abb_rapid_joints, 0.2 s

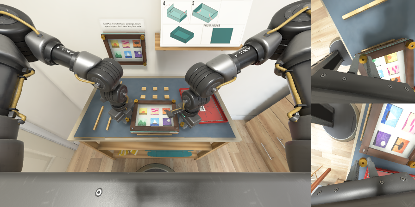R joints 108 17 -115 135 -64 -1 -95, 366 -140 107, 0 0 -100, 87 49 0, 24. L joints 108 20 -115 131 -65 1 73, 393 153 107, 0 0 -100, 83 -56 0, 22. Torso joints 707. Base. Head 0 53. Camera 125 0 595, 61 0 -79, 0 -100 0
T_ROB_R: MoveAbsJ [108.3,16.6,-115.3,135.2,-63.8,-1.1,-95.0], vmax, fine, tool0;
T_ROB_R: g_MoveTo 23.5;
T_ROB_L: MoveAbsJ [107.7,20.0,-115.3,130.6,-65.0,0.6,73.2], vmax, fine, tool0;
T_ROB_L: g_MoveTo 22.2;
Set_torso [706.8];
Set_base [0.0,0.0,0.0];
Set_head [0.1,52.6];

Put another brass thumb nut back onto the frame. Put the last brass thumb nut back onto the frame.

T_ROB_R: MoveAbsJ [107.6,14.6,-114.6,134.4,-63.9,-1.2,-117.6], vmax, fine, tool0;
T_ROB_R: g_MoveTo 0.3;
T_ROB_L: MoveAbsJ [107.2,17.5,-114.6,132.5,-64.9,-0.3,106.3], vmax, fine, tool0;
T_ROB_L: g_MoveTo 0.2;
